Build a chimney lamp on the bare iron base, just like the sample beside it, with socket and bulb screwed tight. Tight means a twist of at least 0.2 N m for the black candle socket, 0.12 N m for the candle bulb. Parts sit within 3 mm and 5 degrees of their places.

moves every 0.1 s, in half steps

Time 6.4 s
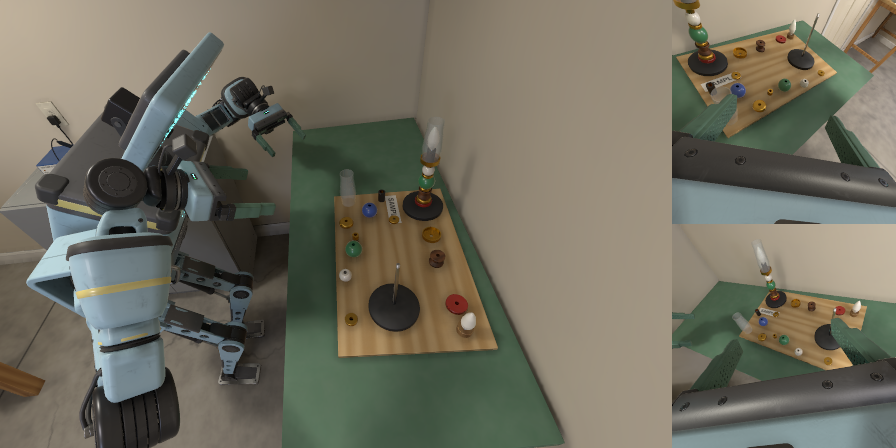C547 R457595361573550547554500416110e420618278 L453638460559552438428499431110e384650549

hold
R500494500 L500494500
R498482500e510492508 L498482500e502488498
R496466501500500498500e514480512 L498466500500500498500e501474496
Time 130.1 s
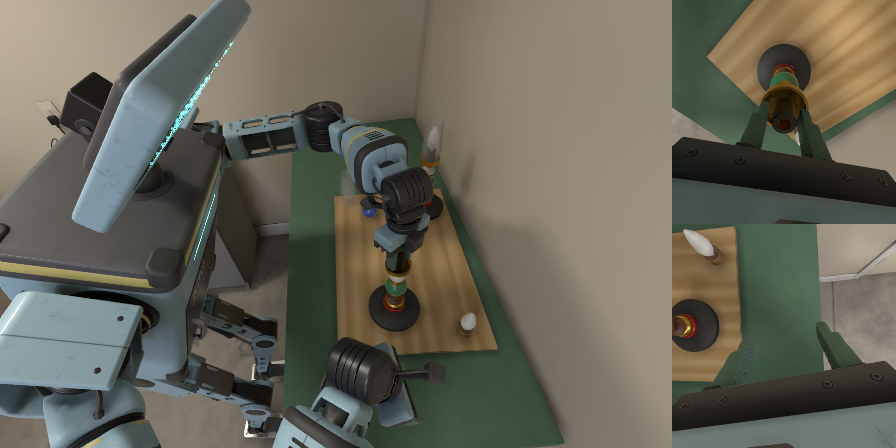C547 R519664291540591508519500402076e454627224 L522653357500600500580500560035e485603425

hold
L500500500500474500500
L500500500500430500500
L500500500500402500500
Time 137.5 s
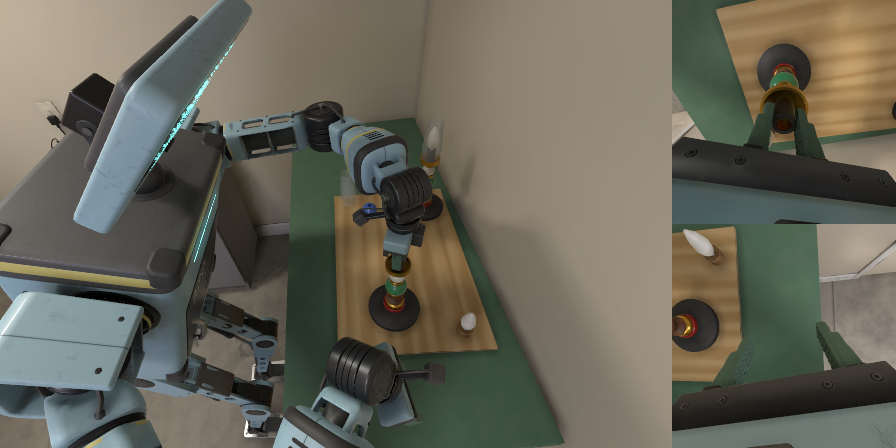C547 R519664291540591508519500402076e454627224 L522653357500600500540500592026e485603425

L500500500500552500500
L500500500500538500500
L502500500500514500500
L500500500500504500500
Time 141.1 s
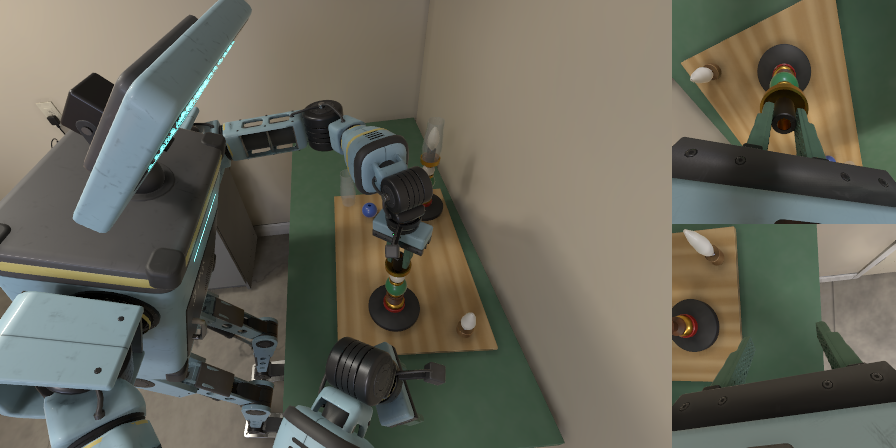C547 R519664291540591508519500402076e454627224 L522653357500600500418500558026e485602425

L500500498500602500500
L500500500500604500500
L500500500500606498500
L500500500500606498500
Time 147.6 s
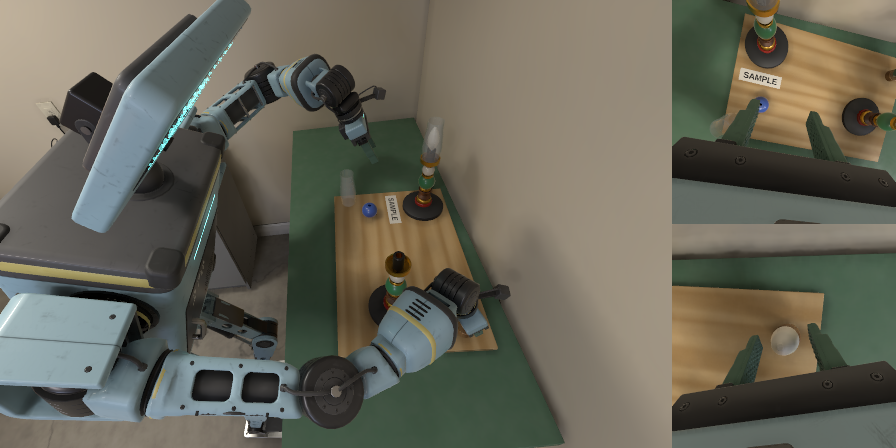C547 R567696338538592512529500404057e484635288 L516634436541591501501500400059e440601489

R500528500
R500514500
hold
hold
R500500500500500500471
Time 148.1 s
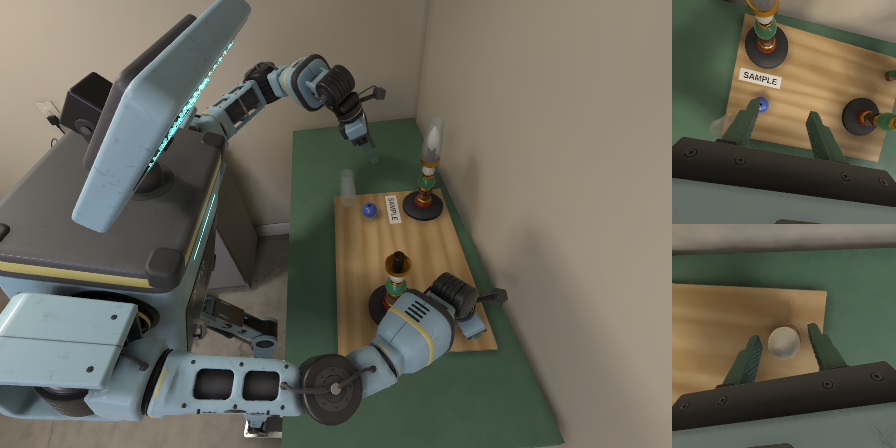C547 R567698338538592512529500404057e483637289 L516634436541591501501500400059e440601489

hold
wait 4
R500500500500500500494
hold
hold
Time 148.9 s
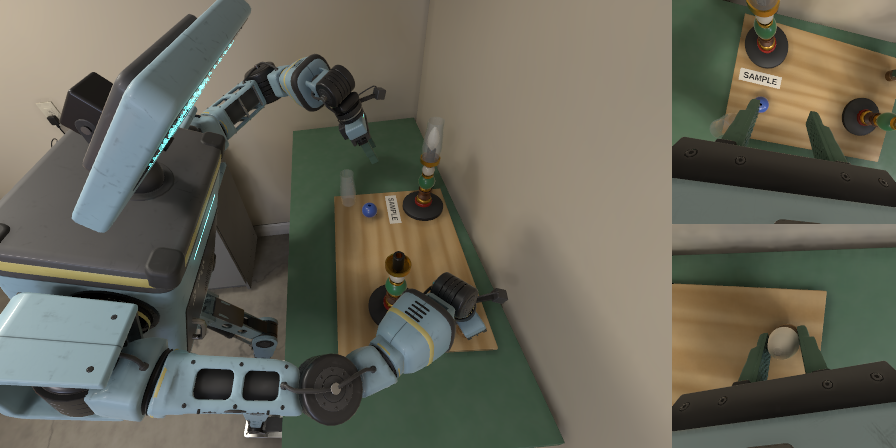C547 R567698338538592512529500404033e483637289 L516634436541591501501500400059e440601489

R498476500
R496450501
R492424501500498500500
R483412505
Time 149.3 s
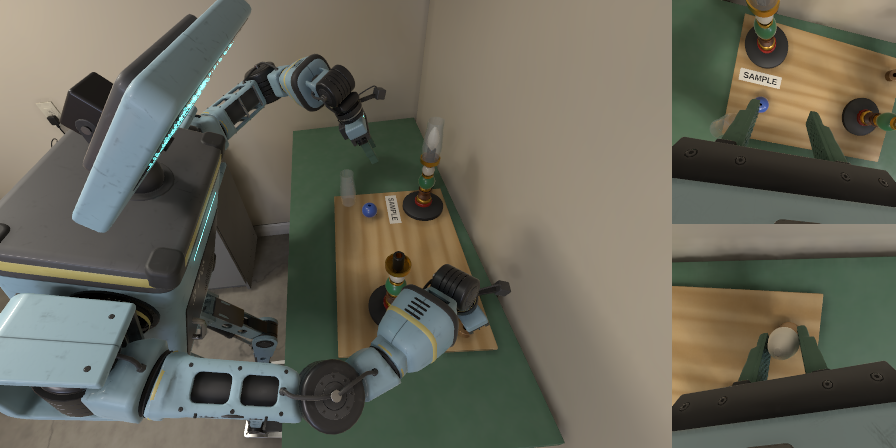C547 R566689338538592512530500405033e484633285 L516634436541591501501500400059e440601489

R471404509500496500500
R460406513498494500500
R450412517498494502500
R443418521500494502500
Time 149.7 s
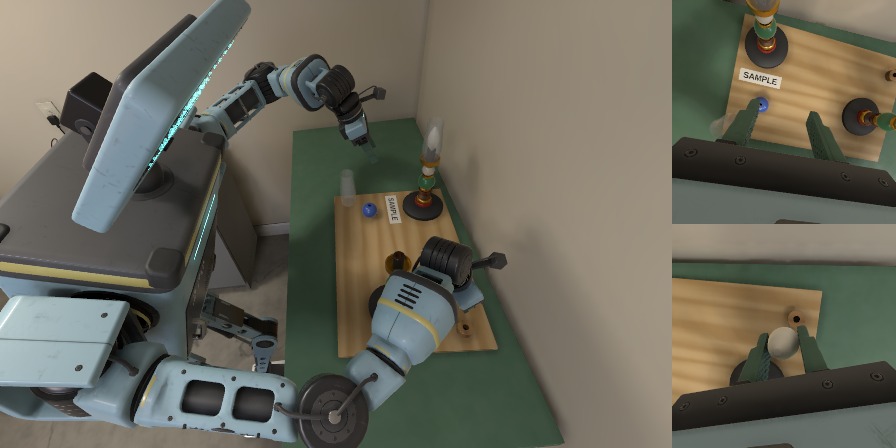C547 R558668341538592513533500406033e486626278 L516634436541591500501500400059e440601489

R435424522500492500500
R429426523500490500500
R427430523500490502500
R429430525498492502500
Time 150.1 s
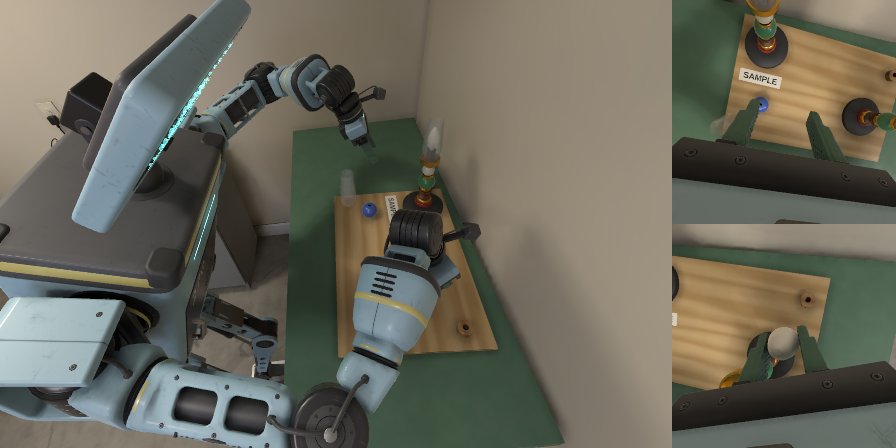C547 R543651346537591516539500408033e486621273 L516634436541591500501500400059e440601489

R429428525498492502500
R430428527500490502500
R431432525500490502500
R437438522500492500500
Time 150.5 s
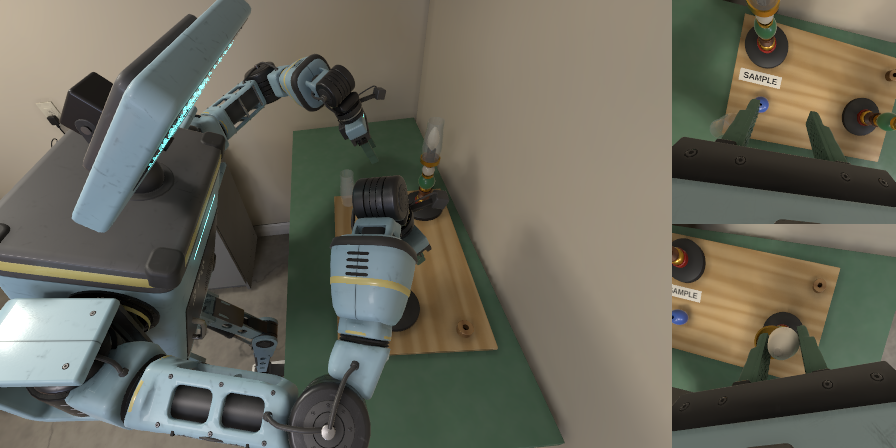C547 R528635351535592518545500411033e487615274 L516634436541591501501500400059e440601489

R451460519500494500500e503470506
R462486515500494502500e502472498
R477510508500494502500e501490494
R491526504500494500500
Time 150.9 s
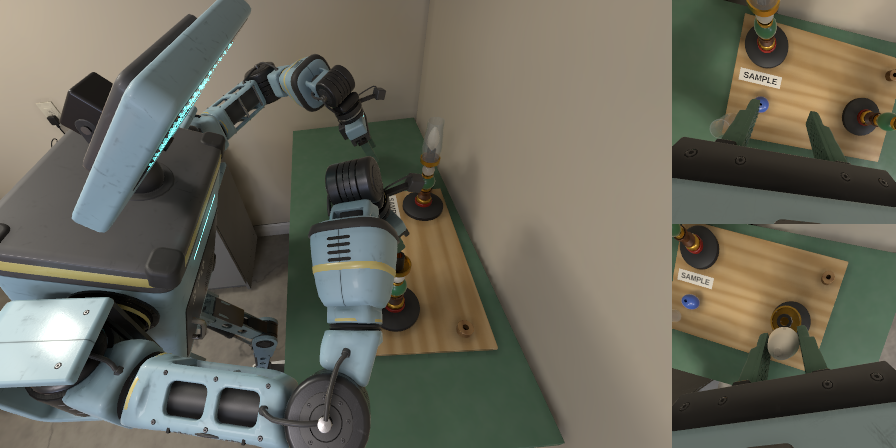C547 R519631354535592520549500413033e488610274 L515634436541591501501500400059e440601489

R496520501
hold
hold
hold
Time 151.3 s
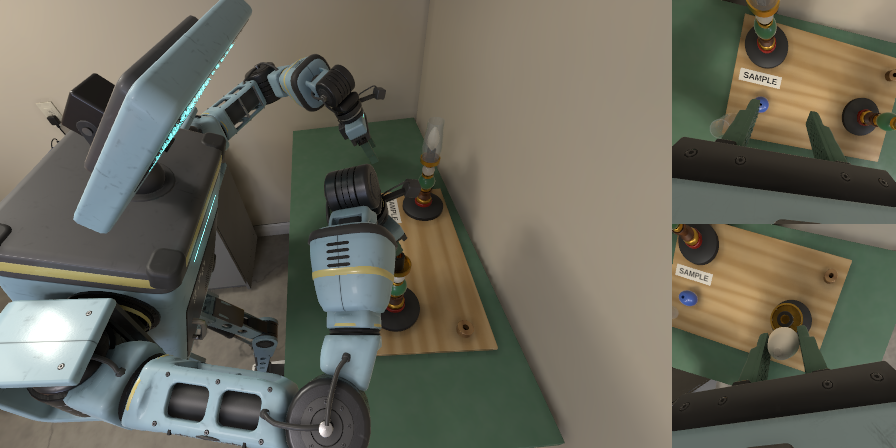C547 R518634355535592520550500414033e487611273 L516634436541591501501500400059e440601489

R514504508
R527506513
R529506515
R523504512
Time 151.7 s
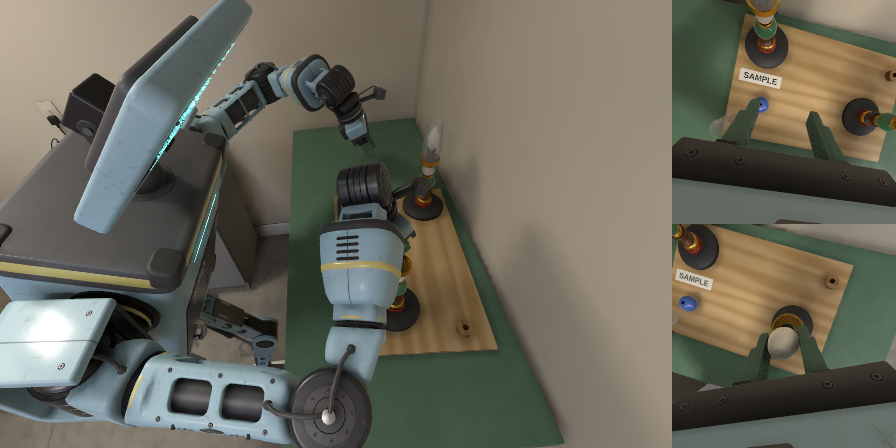C547 R523635357534592520550500414033e488611276 L516634436541591501501500400059e440601489

R514508508
R505510503
R500512500
R500512500
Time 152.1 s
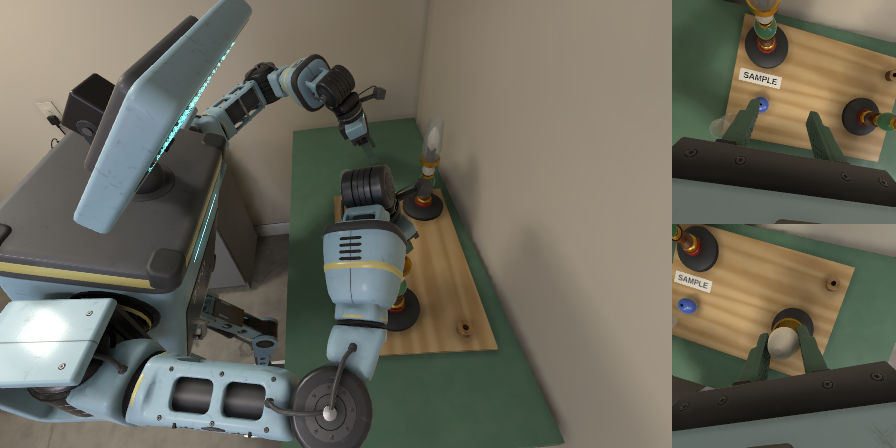C547 R525637358535592520550500414033e488612277 L516634436541591501501500400059e440601489

R500514500
R500514500
R500512498
R500510500500502500500
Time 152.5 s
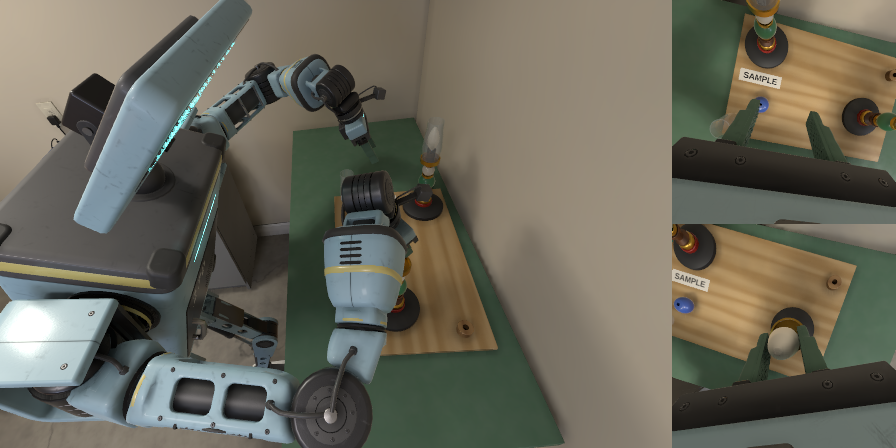C547 R525640358535592520550500414033e488614276 L516634436541591501501500400059e440601489

R500506500500512500500
R500502500500522500500
R500502500500530500500
R502502500500536500500
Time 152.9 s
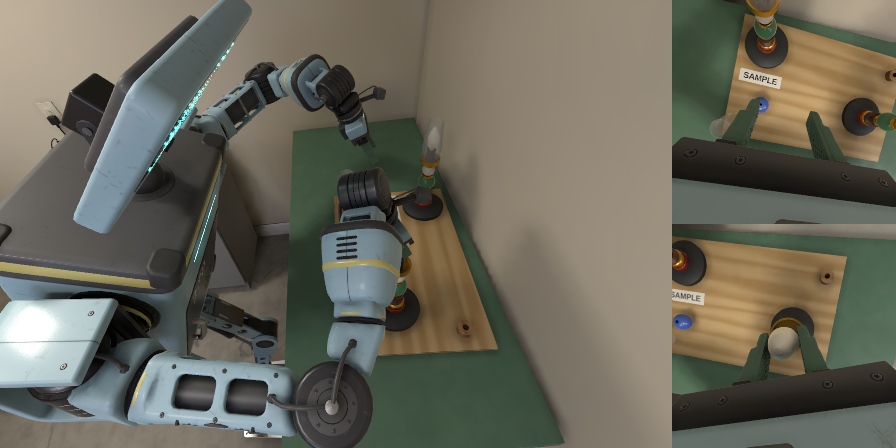C547 R525640357538592513534500406033e488614278 L516634436541591501501500400059e440601489

R502502500500538500500
R500502500500536500500
R500502500500536500500e502484520
R500502498500534500500e503472516
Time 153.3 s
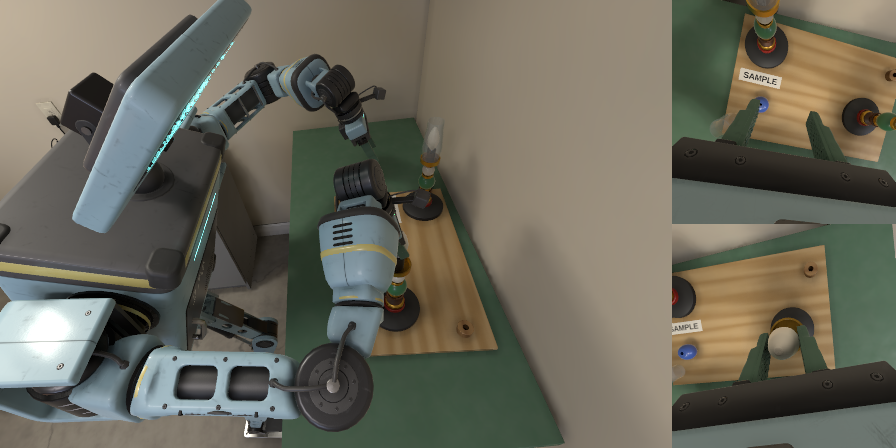C547 R525640357540592503506500400033e489612283 L516634436541591501501500400059e440601489

R500502500500522500500
hold
hold
hold
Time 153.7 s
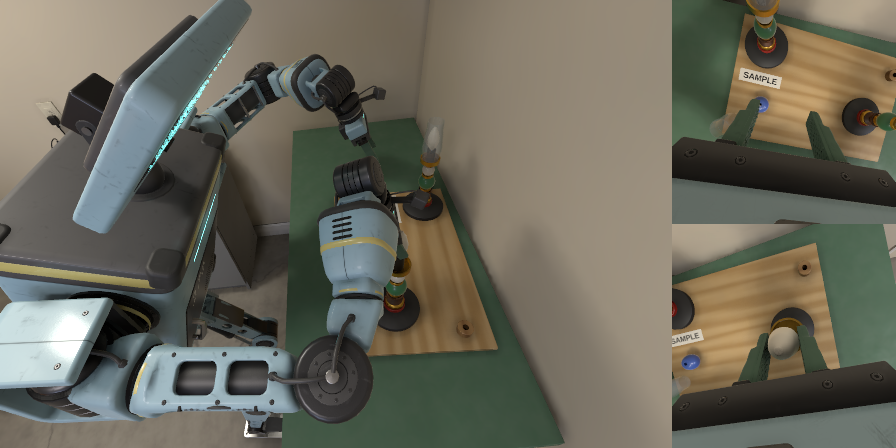C547 R525640357540592500500500400033e489610284 L516634436541591501501500400059e440601489

R500502500500498502510
hold
R502500500500500500500
hold
R500500500498500502500
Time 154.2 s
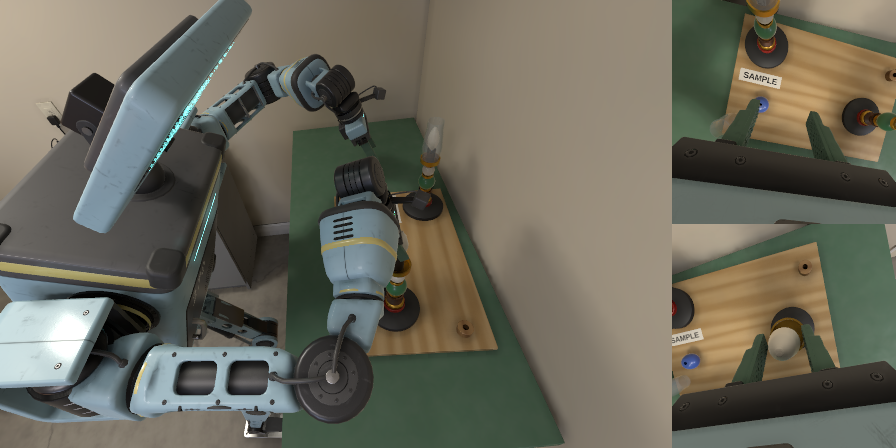C547 R525640357540592500500500400043e489610284 L516634436541591501501500400059e440601489

R498502500499500514500e501484504
R496502501501500528500e501472506
R496500501501500536500e500470512
R496500501501498536500e499474516
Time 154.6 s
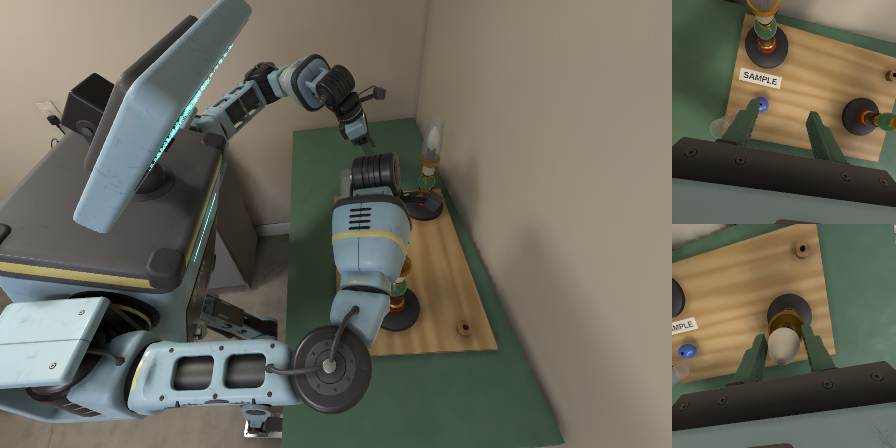C547 R524641357522597500500500400043e489605286 L516634436541591501501500400059e440601489

R496502501500498535500
R496500501500492533500e500484522
R496502501498456521500e500480512
R500498500499416506500
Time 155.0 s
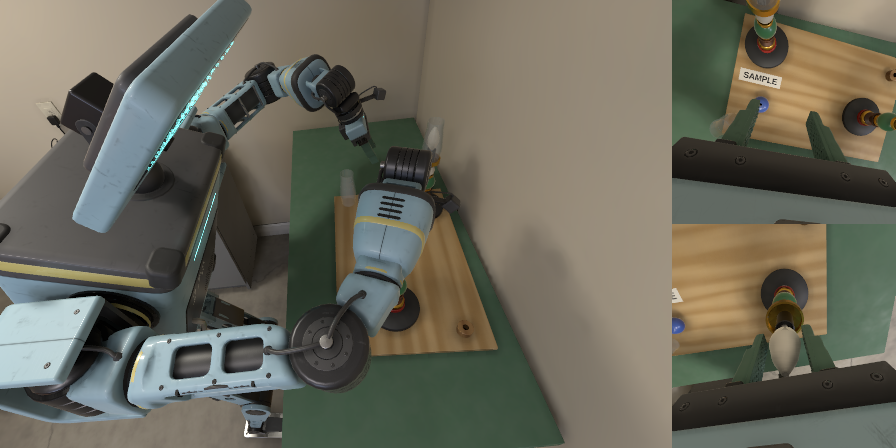C547 R523641357500600500515500401043e489601290 L516634436541591501501500400059e440601489

R500498500500396500500
R500500500500390500500
R500502500500392500500
R500502500502392500500
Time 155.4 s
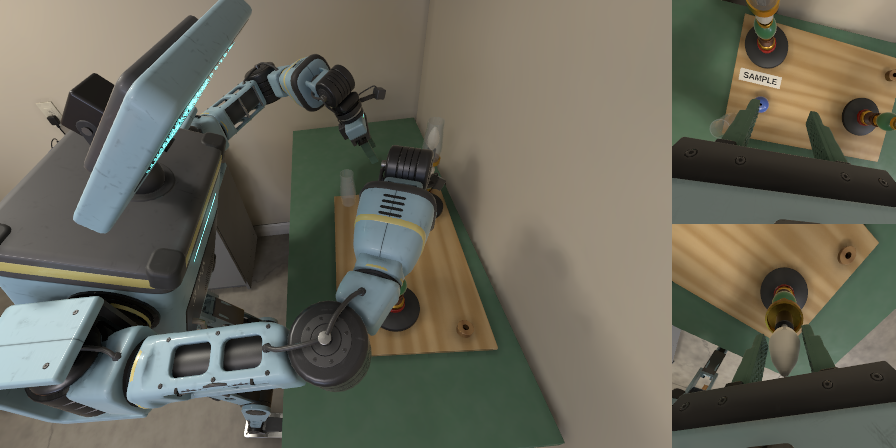C547 R523641357500600500582500442043e489601290 L516634436541591501501500400059e440601489

R500500500502392500500
R500500498500392500500
R500500500500390500500
R500500500500392500500
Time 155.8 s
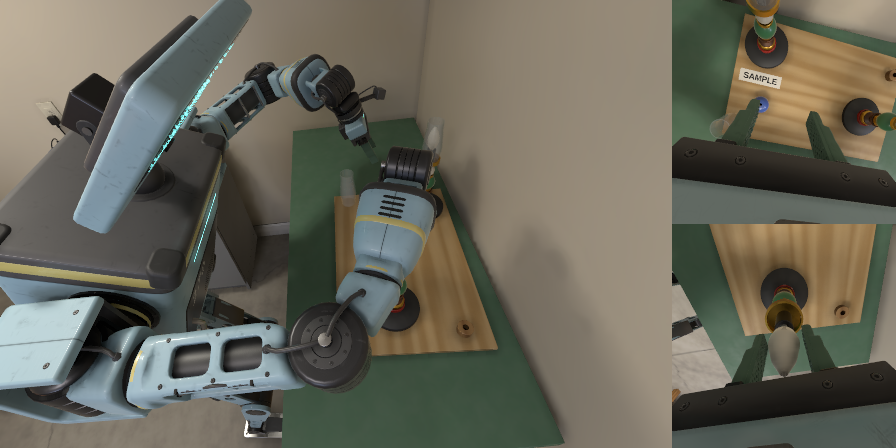C547 R523641357500600500598500521043e489601290 L516634436541591501501500400059e440601489

R500500500500392500500
R500500500500392500500
R500500500500392500500
R500500500500392500500
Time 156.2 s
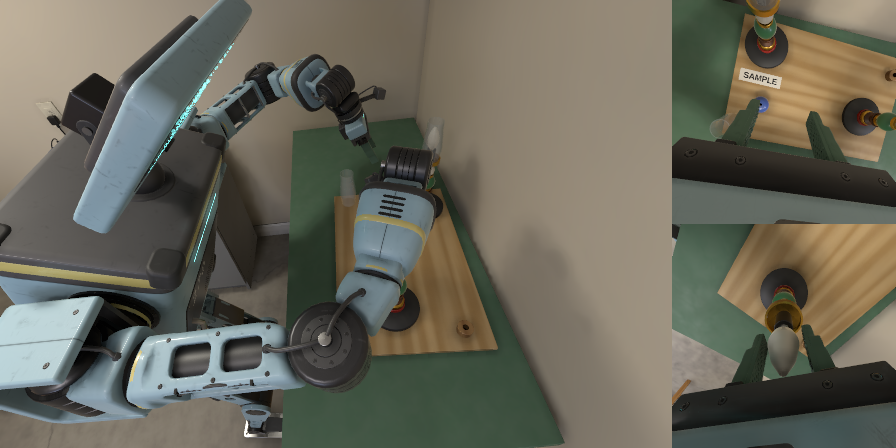C547 R523641357500600500560500580043e489601290 L516634436541591501501500400059e440601489

R500500500500392500500
R502500500500392500500
R502500500500392502500
R500500500500398502500
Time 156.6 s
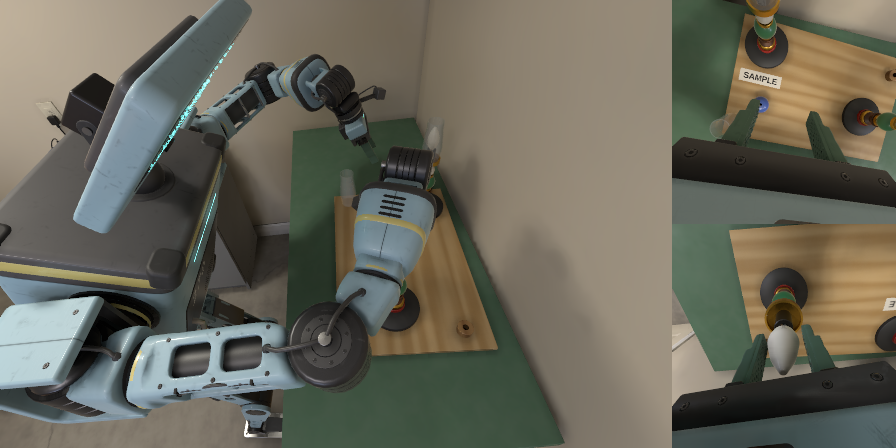C547 R524641357500600500472500596043e489601290 L516634436541591501501500400059e440601489

R498500500500438500500
R500500500500478500500
hold
R500500500500500500485
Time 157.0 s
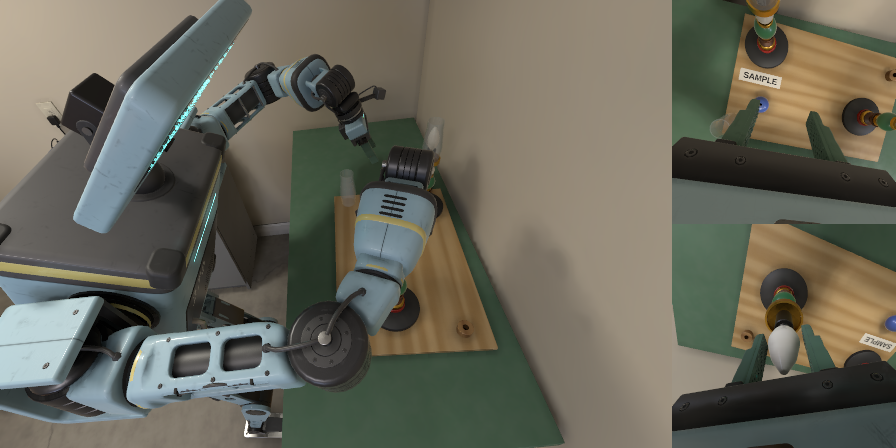C547 R524641357500600500446500584043e489601290 L516634436541591501501500400059e440601489

hold
hold
hold
R500500500500508500500
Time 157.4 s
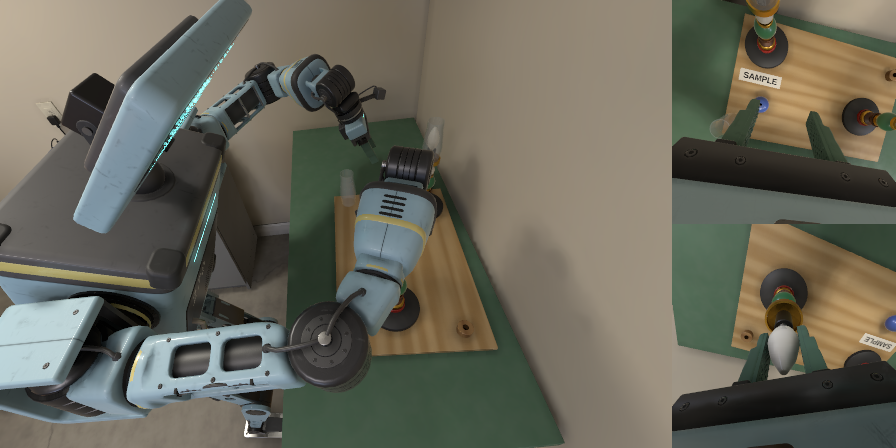C547 R523641357500600500446500584033e489601290 L516634436541591501501500400059e440601489

R500500500500546500494
R500500500500588500500
R500500500500604500500
R500500500500608500500
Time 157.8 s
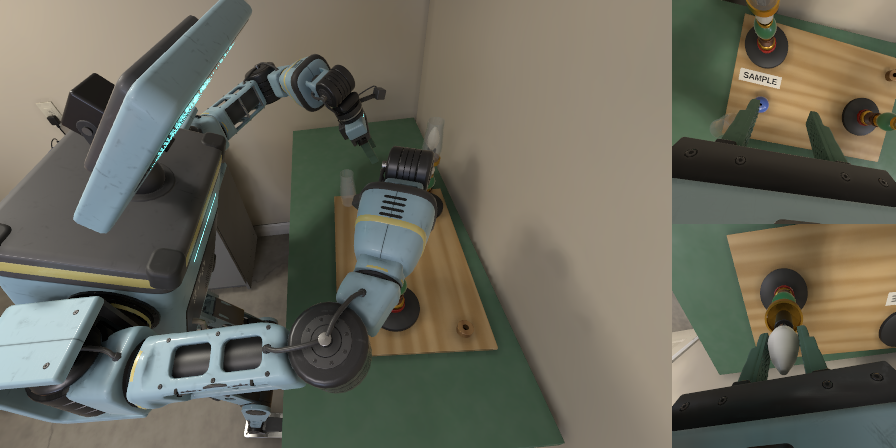C547 R523641357500600500498500600033e489601290 L516634436541591501501500400059e440601489

R500500500500608500500
R500500502498608500500
R500500502498610500500
R500500502500608500500
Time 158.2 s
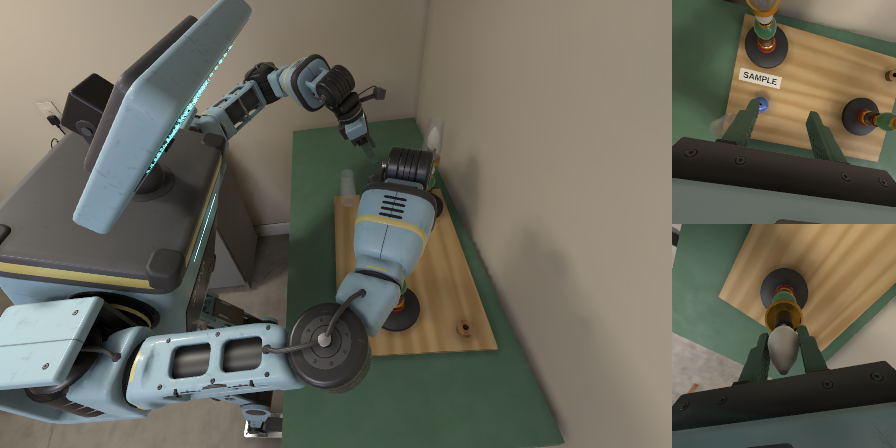C547 R523641357500600500572500570033e489601290 L515634436541591501501500400059e440601489

R500500502500608500500
R500500502498608500500
R500500502498608500500
R500500502500610500500
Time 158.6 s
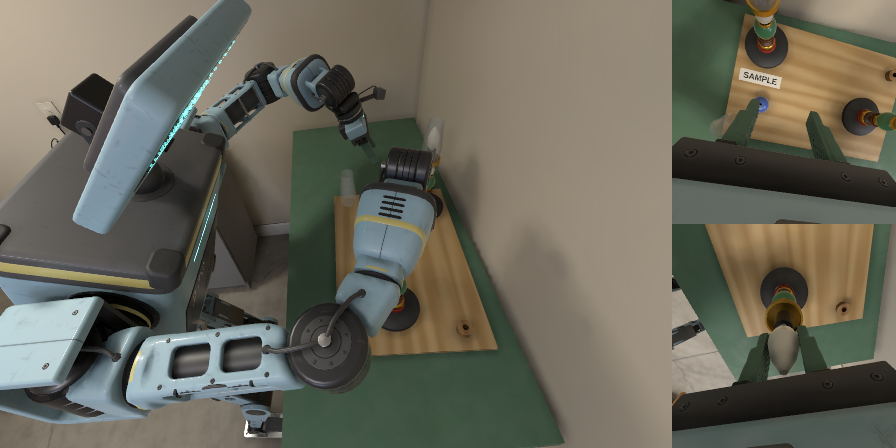C547 R523641357500600500600500495033e489601290 L515634436541591501501500400059e440601489

R500500502500608500500
R500500502500608500500
R502500502500608500500
R502500502500608500500
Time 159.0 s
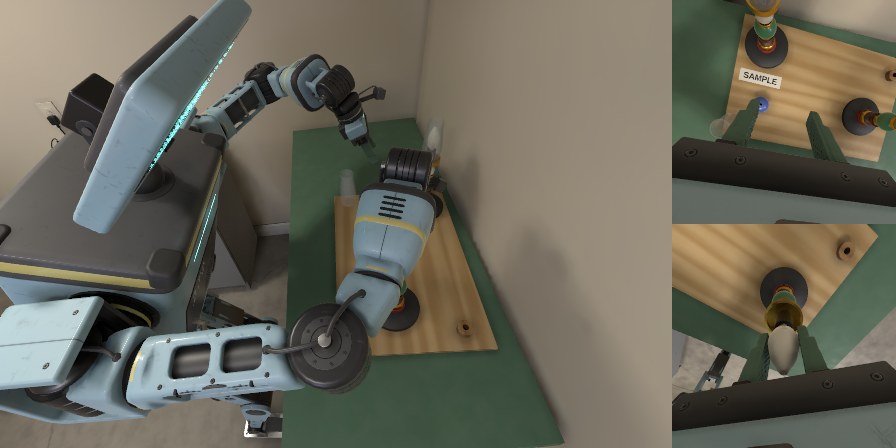C547 R523641357500600500572500430033e489601290 L515634436541591501501500400059e440601489

R502500502500608500500
R502500502500608500500
R502500502500608500500
R502500502500610500500
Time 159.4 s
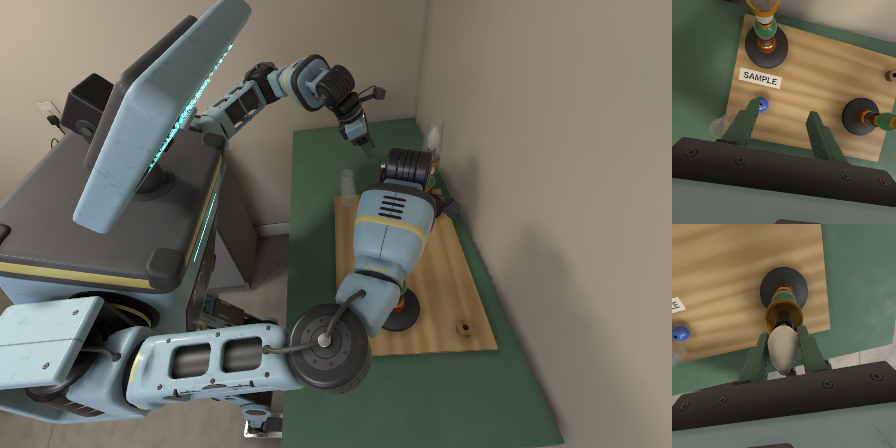C547 R523642357500600500488500401033e489601290 L515634436541591501501500400059e440601489

R502500502500610500500
R502500500500608500500
R502500500498608500500
R502500500498608500500
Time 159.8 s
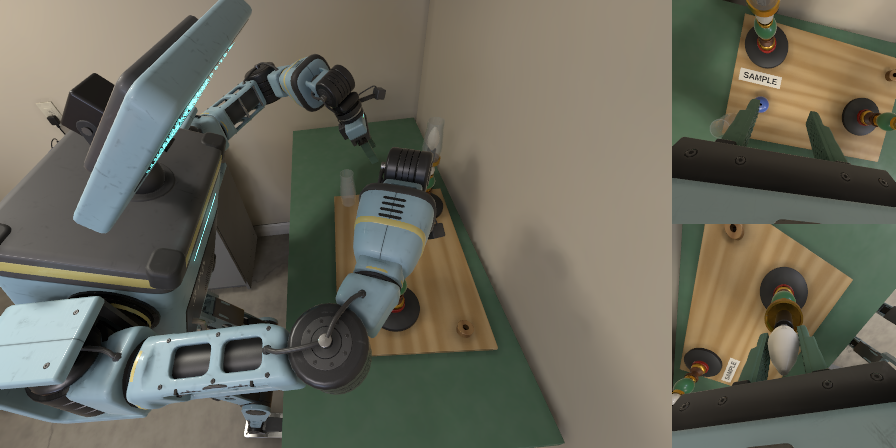C547 R523642357500600500425500434033e489601290 L515634436541591501501500400059e440601489

R502500500500608500500
R502500500500600500500
R500500500498562500500
R500500500500522500500
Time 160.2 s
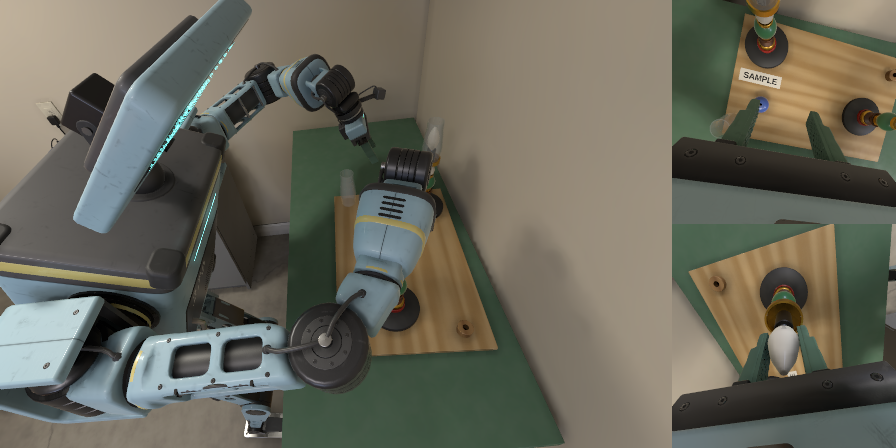C547 R523642357500600500400500505033e489601290 L516634436541591501501500400059e440601489

hold
hold
R500500500500500500510
hold
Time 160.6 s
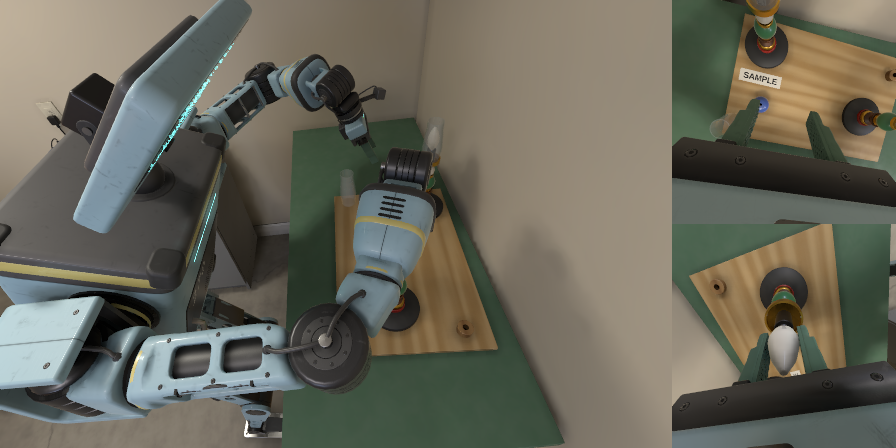C547 R523642357500600500400500507038e489601290 L516634436541591501501500400059e440601489

hold
hold
R500500500500492500500
R500500500500454500500
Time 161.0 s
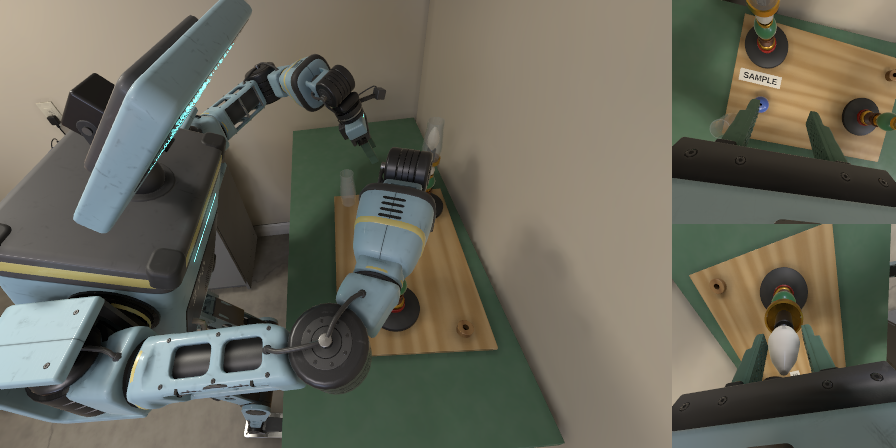C547 R523642357500600500400500504043e489601290 L516634436541591501501500400059e440601489

R500500500500414500500
R500500500500398500500
R500500500500394500500
R500500500500394500500
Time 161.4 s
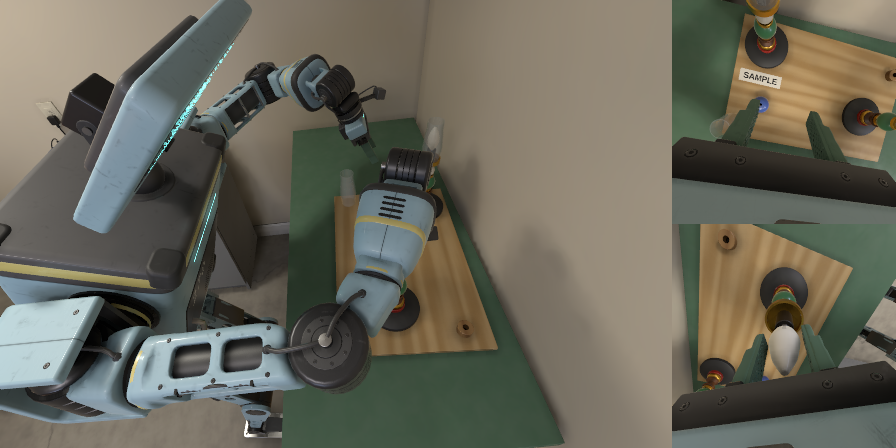C547 R523642357500600500422500438043e489601290 L516634436541591501501500400059e440601489

R500500500500394500500
R500500500500392500500
R500500500500392500500
R500500500500394500500
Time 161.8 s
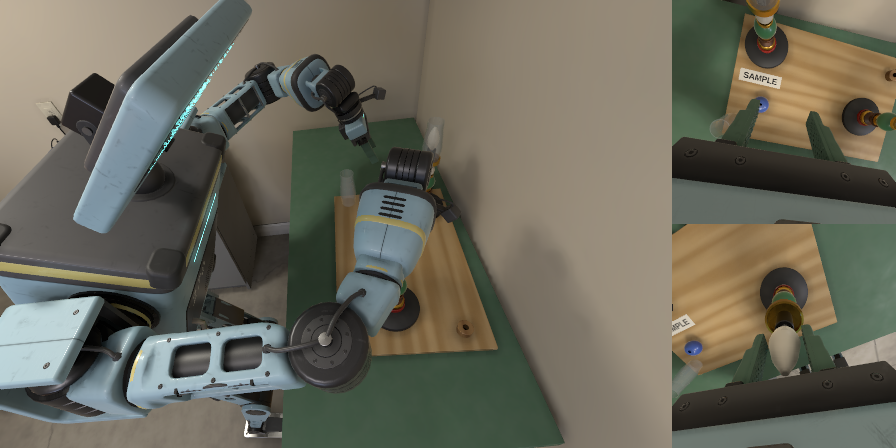C547 R523642357500600500492500400043e489601290 L516634436541591501501500400059e440601489

R500500500500394500500
R500500500502392500500
R500500500502392500500
R500500500500394500500
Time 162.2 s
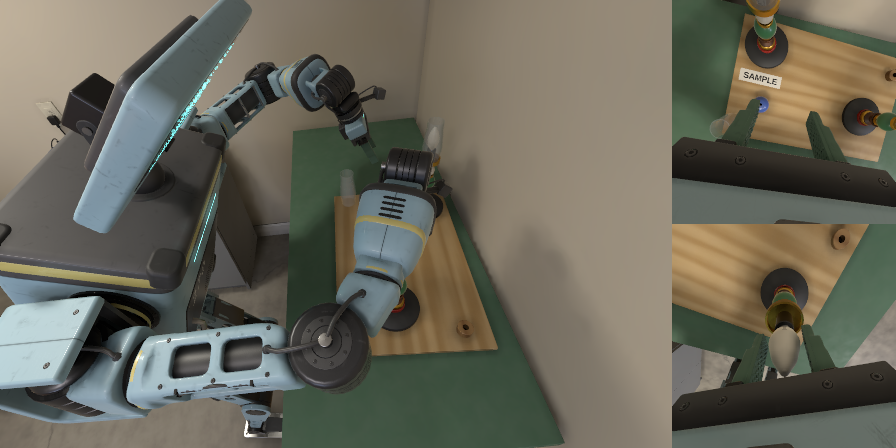C547 R523642357500600500567500426043e489601290 L516634436541591501501500400059e440601489

R500500500500394500500
R500500500500392500500
R500500500500392500500
R500500500500394500500
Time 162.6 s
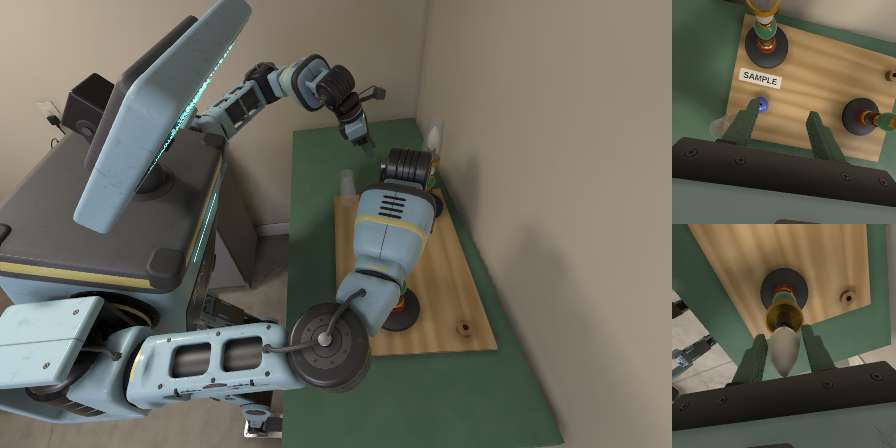C547 R523642357500600500600500497043e489601290 L516634436541591501501500400059e440601489

R500500500500394500500
R500500500500392500500
R500500500500392500500
R500500500500394502500
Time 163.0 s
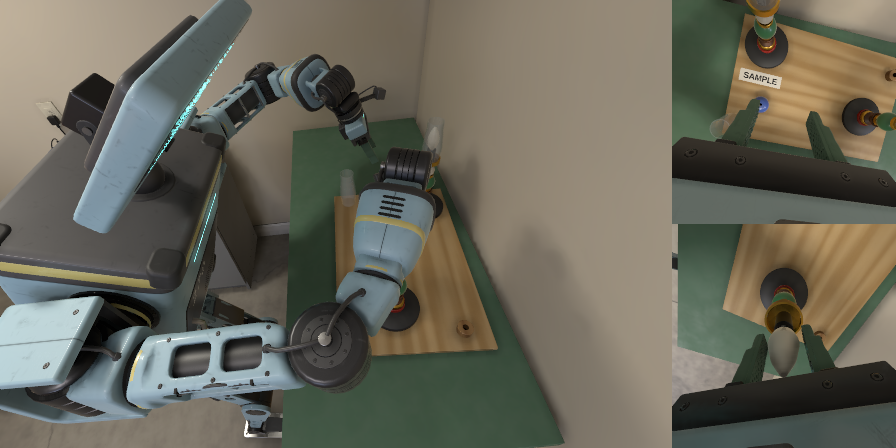C547 R523642357500600500578500563043e489601290 L516634436541591501501500400059e440601489

R500500500500394502500
R500500500502394500500
R500500500502392500500
R500500500500392500500
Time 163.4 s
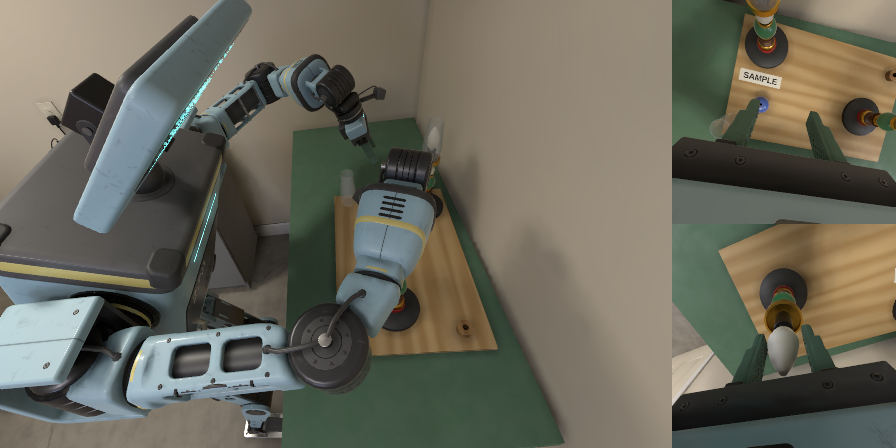C547 R523642357500600500508500600043e489601290 L516634436541591501501500400059e440601489

R500500500500400500500
R500500500500438500500
hold
hold
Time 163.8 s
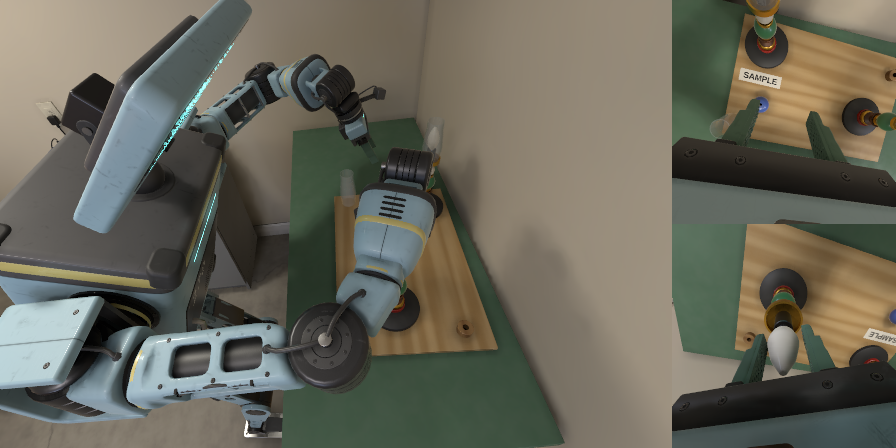C547 R523642357500600500452500588043e489601290 L516634436541591501501500400059e440601489

R500500500500500500485
hold
hold
hold
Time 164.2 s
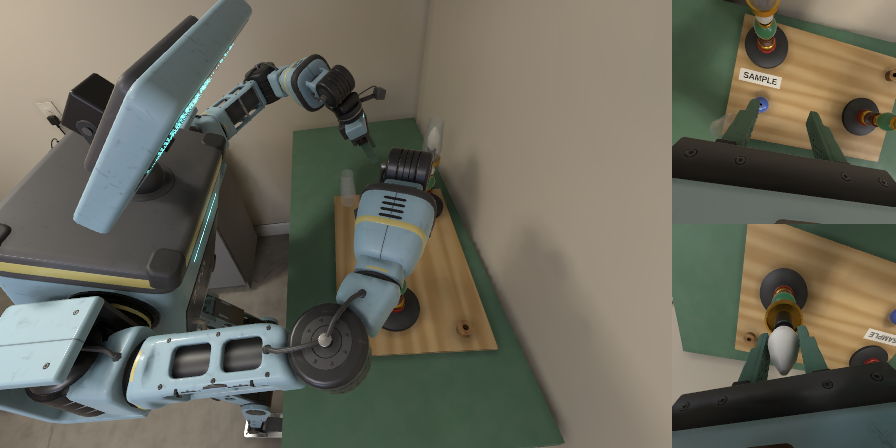C547 R523642357500600500452500588033e489601290 L516634436541591501501500400059e440601489

R500500502500508500500
R500500502500546500494
R500500500500586500500
R500500500500604500500
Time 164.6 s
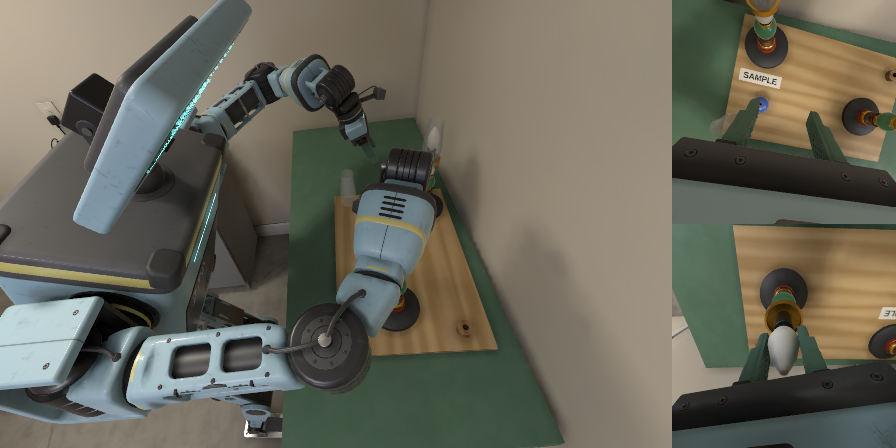C547 R523642357500600500474500597033e489601290 L516634436541591501501500400059e440601489

R500500500498608500500
R500500502498608500500
R500500502500608500500
R500500502500608500500
